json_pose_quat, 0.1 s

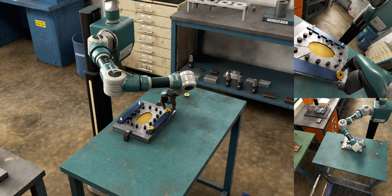R 466 -185 62, 0 2 -100, -95 31 0, 18, tips 14 23 124, 15 70 125, 6 44 69, -10 40 61, -22 40 54. Base. Camera 1050 -1426 993, -42 74 -53, 88 48 -3
{"arm": {"position": [0.466, -0.185, 0.062], "rotation": [0.007, -0.585, 0.811, 0.005], "gripper": 0.018, "thumb": [0.014, 0.023, 0.124], "index": [0.015, 0.070, 0.125], "middle": [0.006, 0.044, 0.069], "ring": [-0.010, 0.040, 0.061], "little": [-0.022, 0.040, 0.054]}, "base": [0.000, 0.000, 0.000]}

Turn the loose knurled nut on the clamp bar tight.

{"arm": {"position": [0.466, -0.184, 0.062], "rotation": [0.006, -0.781, 0.625, 0.003], "thumb": [0.014, 0.024, 0.124], "middle": [0.006, 0.044, 0.073], "ring": [-0.010, 0.041, 0.062], "little": [-0.021, 0.039, 0.059]}}
